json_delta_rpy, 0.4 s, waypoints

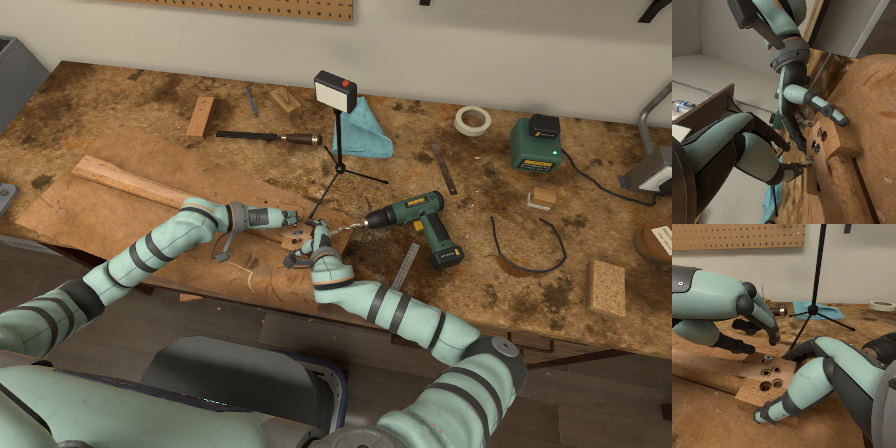R 423 -39 27, 16 69 -71, 97 -22 1, 67, tips 13 -2 105, 18 78 106, 3 78 106. L 445 -11 65, 48 -28 -83, -14 91 -39, 11, tips 13 -23 104, 13 -56 105, 5 -37 62. Base. Camera 119 -211 750, 44 12 -89, 20 -98 -4

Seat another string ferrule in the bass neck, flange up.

{"right": {"position": {"x": 0.2, "y": 0.4, "z": -0.7}, "rotation": {"roll": 0.0, "pitch": 0.4, "yaw": 0.1}, "grip": 0.65, "thumb": {"thumb_x": 0.5, "thumb_y": 25.0, "thumb_z": 0.0}, "index": {"index_x": -1.3, "index_y": -18.9, "index_z": 0.0}, "middle": {"middle_x": 0.6, "middle_y": -9.5, "middle_z": -1.0}}, "left": {"position": {"x": 2.0, "y": 0.4, "z": 0.0}, "rotation": {"roll": -3.1, "pitch": 12.5, "yaw": 10.1}, "grip": 0.15, "thumb": {"thumb_x": 0.1, "thumb_y": 0.3, "thumb_z": 0.0}, "index": {"index_x": -0.1, "index_y": 0.3, "index_z": 0.0}, "middle": {"middle_x": 0.0, "middle_y": -0.1, "middle_z": 0.2}}, "base": {"forward": 0.5, "left": 0.6, "turn_left": 0.0}}
